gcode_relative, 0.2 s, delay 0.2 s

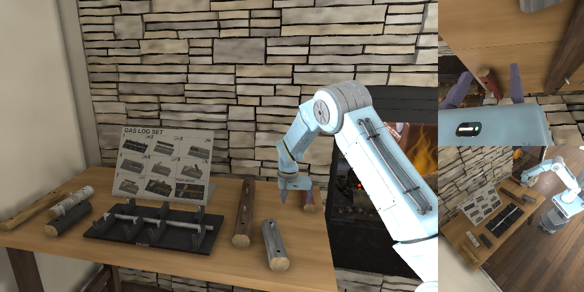R 503 -364 92, 5 -10 -99, 88 47 0, 72. Base. Camera 189 520 615, 52 -78 -33, -84 -55 -2

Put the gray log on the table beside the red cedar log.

G91 G1 X-1.8 Y48.3 Z3.6 A-1.2 B-0.4 C1.3 S72.0
